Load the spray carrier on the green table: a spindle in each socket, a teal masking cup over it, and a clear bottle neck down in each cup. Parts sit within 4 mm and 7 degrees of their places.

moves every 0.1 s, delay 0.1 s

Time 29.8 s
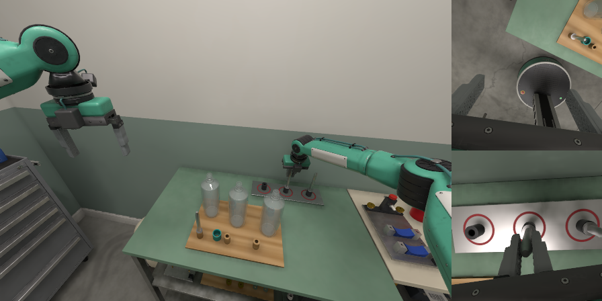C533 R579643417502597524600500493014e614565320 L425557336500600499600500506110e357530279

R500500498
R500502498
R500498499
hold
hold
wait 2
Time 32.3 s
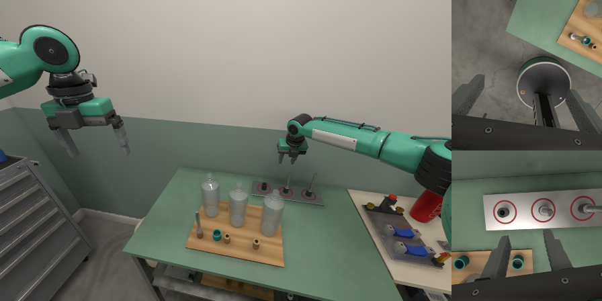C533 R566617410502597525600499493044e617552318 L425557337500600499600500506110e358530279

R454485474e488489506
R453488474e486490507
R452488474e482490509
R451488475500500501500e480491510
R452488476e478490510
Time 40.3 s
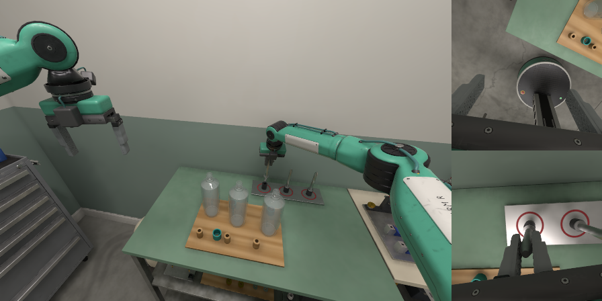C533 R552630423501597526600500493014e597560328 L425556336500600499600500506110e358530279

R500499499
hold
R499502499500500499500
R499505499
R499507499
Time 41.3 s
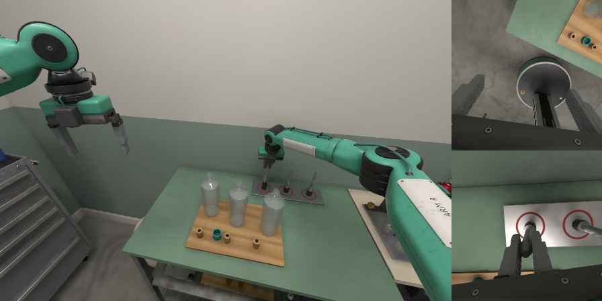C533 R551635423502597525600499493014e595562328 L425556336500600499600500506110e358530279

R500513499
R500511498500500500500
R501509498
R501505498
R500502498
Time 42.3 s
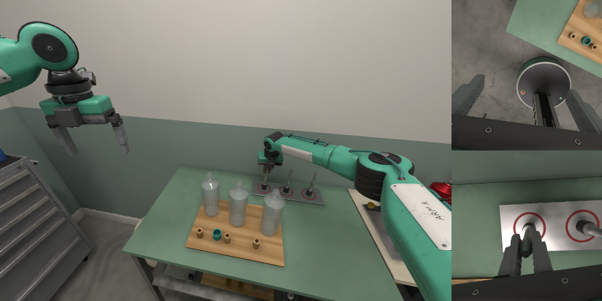C533 R551642423502597525600499493014e594567329 L425556336500600499600500506110e358530279

hold
hold
hold
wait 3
R500495499
R500488499
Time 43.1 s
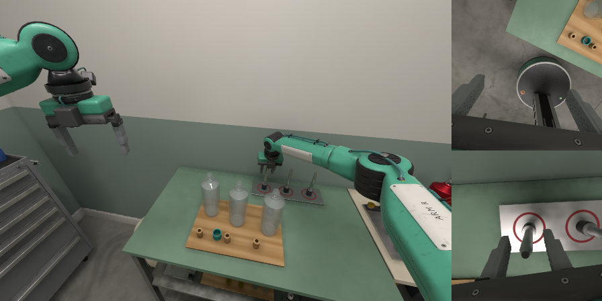C533 R551642423502597525600499493044e594567329 L425556336500600499600500506110e358530279

R500477498e499488501
R499467496500501500500e502482499
R495458492501504500500e505478499
R490456484501507500500e507475497
R484456477501511500500
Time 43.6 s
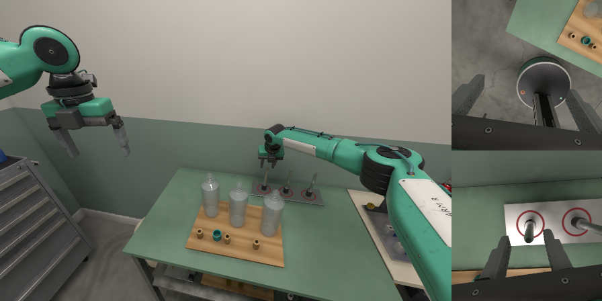C533 R550631422503597525600499491044e596561328 L425557336500600499600500506110e357531279

R478461470502515500500
R474468464502518500500
R473474461502519500500
R471479460501519500500e493481500
R470482459501519499500
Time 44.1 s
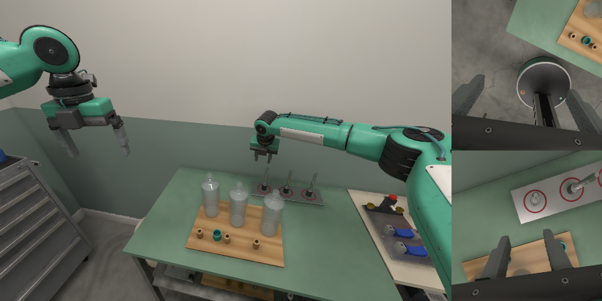C533 R539613406511596527594499465044e600548326 L425557336500600499600500506110e358530279

R469486458501519499500
R469488457502519499500
R468491457501518499500
R467496457501519499500e473492507
R467504458501519499500e469495508
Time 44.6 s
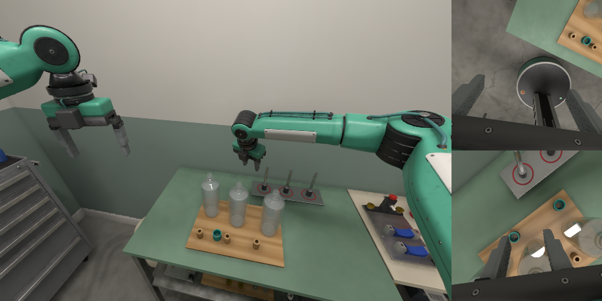C533 R524606385522594526576500436044e594540327 L425557337500600499600500506110e358530279

R467511460501519498500e466500509
R467519464500519498500
R468526468501519498500
R471533471501519499500
R474538474501519498500
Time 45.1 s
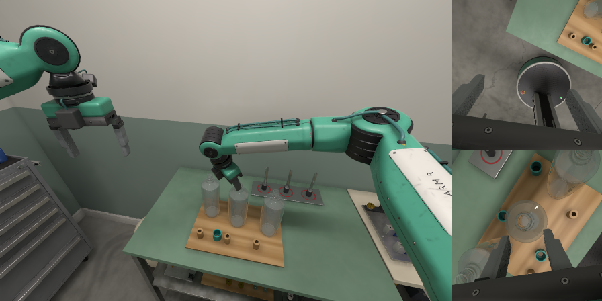C533 R506613366533592519550500414044e577541331 L425557337500600499600500506110e358531279

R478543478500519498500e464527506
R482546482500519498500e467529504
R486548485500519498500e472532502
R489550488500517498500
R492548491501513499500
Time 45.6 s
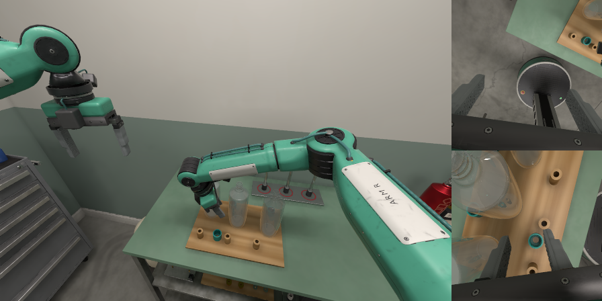C533 R495635355542591507518500402044e560555334 L425557337500600499600500506110e358530279

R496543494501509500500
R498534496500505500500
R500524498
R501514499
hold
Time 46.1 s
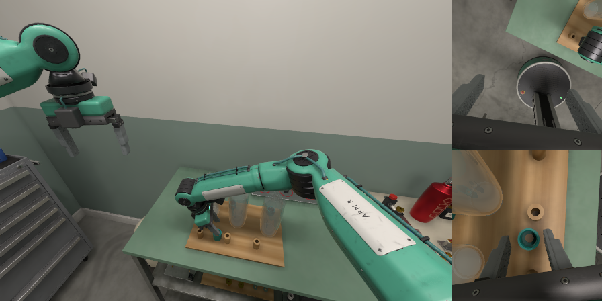C533 R492655353544590501504500400044e553569333 L425556337500600499600500506110e358530279

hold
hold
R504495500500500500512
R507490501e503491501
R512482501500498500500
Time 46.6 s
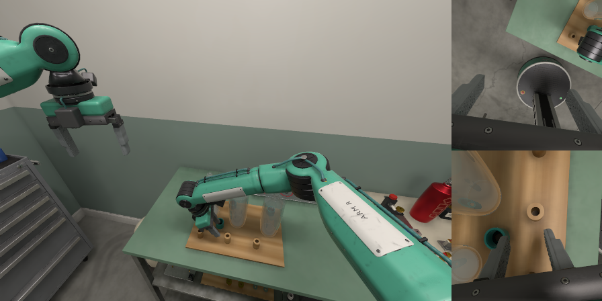C533 R493657353544590501504500400056e553570333 L425557337500600499600500506110e358530279

R515475500500495500500
R517470498500491500500
R518466498501488500500
R518465498501485500500
R517464499500483500500
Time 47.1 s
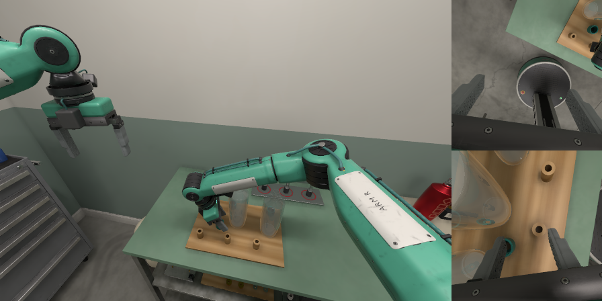C533 R500644353543590507515500401056e562560334 L425557337500600499600500506110e358530279

R515464500500482500500e521471497
R513463500500482500500
R510462501500482500500
R505462503500482500500
R498464506500482499500
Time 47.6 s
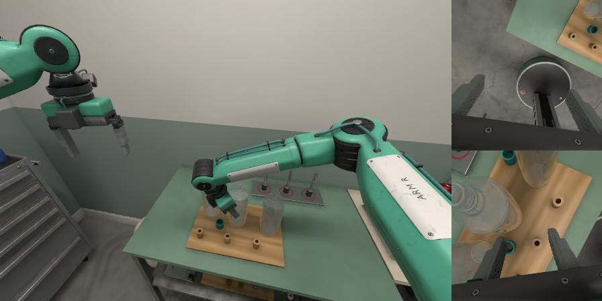C533 R507626354539590520546500411056e574545332 L425557337500600499600500506110e358530279

R489467510501483499500
R479475514501483500500
R472486516500482500500e482492500
R468499517500482500500
R469510515501482500500
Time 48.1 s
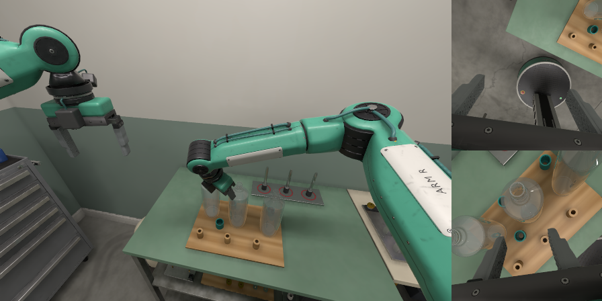C533 R499612360531590531572500430056e572537331 L425557337500600499600500506110e358530279

R474521513501482501500
R481528510500483501500
R490534506500483500500
R496537503501482500500
R501537500501482501500e508517502
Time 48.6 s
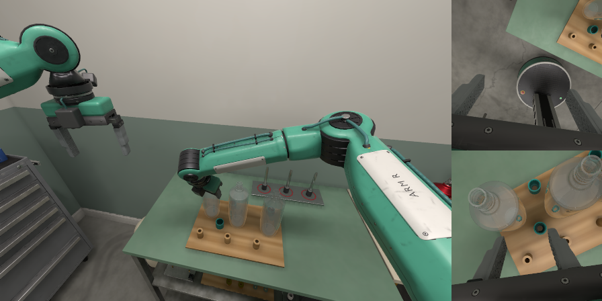C533 R487623366520590539590499456056e565544333 L425557337500600499600500506110e358530279

R505537498500482501500
R508535497500482500500
R509536496501483500500
R510535496501485501500
R511535495500488501500
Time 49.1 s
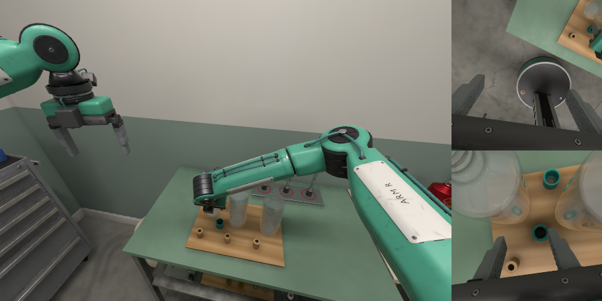C533 R489642366506590544599500487056e570553334 L425557337500600499600500506110e358530279

R512535495500492500500
R510535496500496500500
R506533497e496520500
R503528499
R501520499
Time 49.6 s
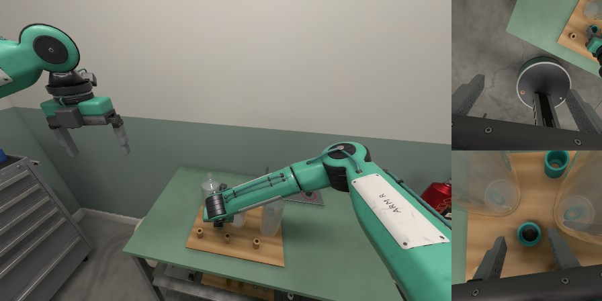C533 R493661365500590544600500500056e574564333 L425557337500600499600500506110e358530279

R501513499
R501506499
hold
R501499499
hold
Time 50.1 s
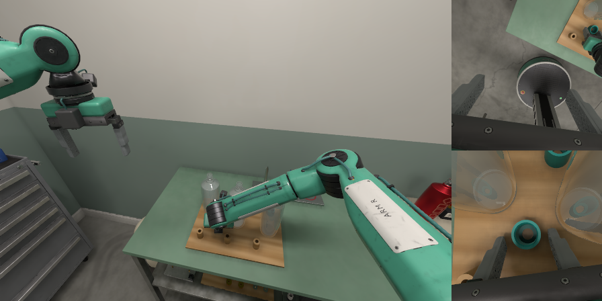C533 R493668364500590544600500500056e572568333 L425557337500600499600500506110e358530279

R501499500
R502499503
R502499506
hold
R501499501
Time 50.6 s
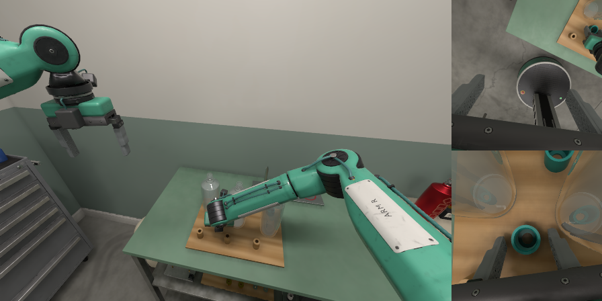C533 R494668366500590544600500500056e573568333 L425557337500600499600500506110e358530279

hold
hold
R501499499500500500473
hold
hold
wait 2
